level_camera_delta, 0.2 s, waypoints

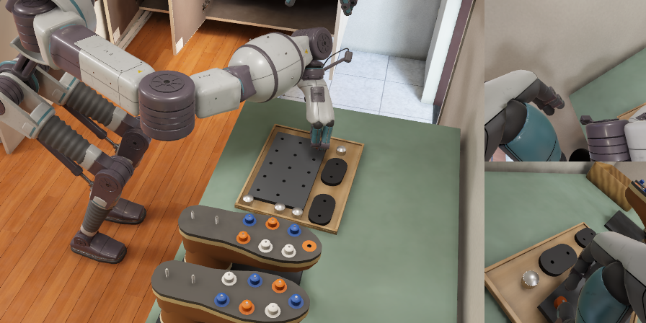R 197 1015 1144, 1 100 0, 4 0 -100, 9, tips 24 37 133, 26 79 135, 8 55 92. L 187 705 1304, 0 100 0, -97 0 26, 119, tips 22 14 152, 30 -130 154, 6 -130 154. Base. Camera 1052, 0 69 73, 100 0 0

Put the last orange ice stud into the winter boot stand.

R499515500500500500496t499504500i500495500m500500500 L500501500500500500500 B500500500
